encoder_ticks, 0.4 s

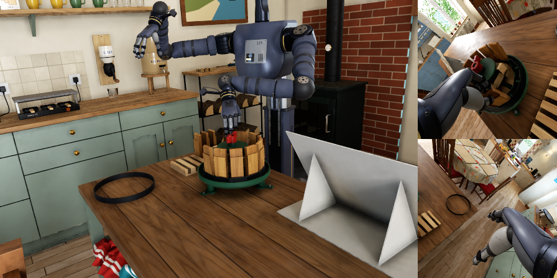R joints 80 56 -42 108 -111 103 -142, 531 -303 495, 0 0 -100, 100 0 0, 96, tips 15 -12 123, 21 106 124, 4 106 125, -13 107 122, -28 104 102. L joints 54 24 -72 102 20 -111 101, 532 119 171, 0 4 -100, -75 -66 -3, 7, tips 15 -35 125, 24 -57 125, 6 -57 126, -10 -43 56, -22 -42 51. Torso joints 789. Base. Camera 1550 895 560, -72 -63 -30, -64 77 -7
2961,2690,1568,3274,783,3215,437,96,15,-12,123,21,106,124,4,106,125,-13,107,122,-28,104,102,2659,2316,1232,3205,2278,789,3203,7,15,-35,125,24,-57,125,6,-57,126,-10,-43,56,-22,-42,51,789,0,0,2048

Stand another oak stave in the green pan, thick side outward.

2961,2690,1568,3274,783,3215,438,96,15,-12,123,21,106,124,4,106,125,-13,107,122,-28,104,102,2661,2317,1233,3208,2280,786,3201,10,15,-32,125,24,-60,125,6,-59,126,-10,-43,56,-21,-41,52,789,0,0,2048
